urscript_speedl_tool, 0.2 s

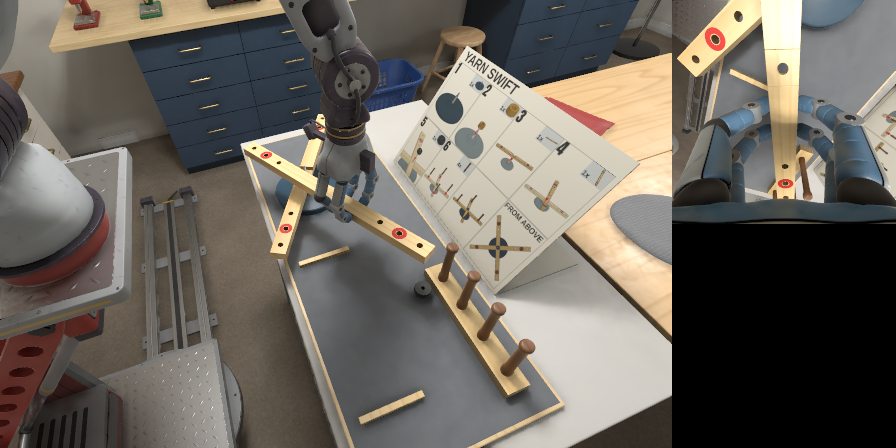R 1 475 466, 0 100 0, 67 0 74, 24, tips 19 -20 146, 18 20 146, -18 20 146, -18 -20 146. Base. Camera 608, -3 75 66, 100 4 0

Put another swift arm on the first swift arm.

speedl(in_tool([0.155, 0.109, 0.001, 0.01, -0.04, -0.67]), a=5)
rq_move(237)
set_thumb([0.000, 0.000, 0.000])
set_index([0.000, 0.000, 0.000])
set_middle([0.000, 0.000, 0.000])
set_ring([0.000, 0.000, 0.000])
set_base([0.000, 0.000, 0.00])
